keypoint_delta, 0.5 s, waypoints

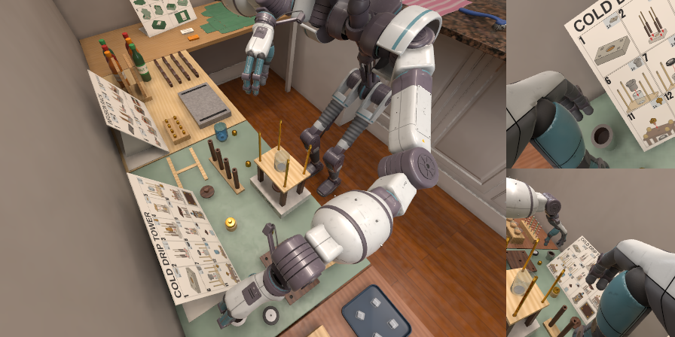R -3 476 668, -12 95 -28, -38 -30 -88, 73, tips 21 11 153, 34 104 154, 10 104 154. L -47 719 80, -3 100 1, 85 3 53, 79, tips 22 -8 153, 30 -108 155, 6 -108 155. Base. Camera 861, -3 82 58, 100 4 0

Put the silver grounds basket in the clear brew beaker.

R464493537492500486509495492t500501500i500500500m500500500 L466526475507498507507503491i500500500m500500500 B500500500
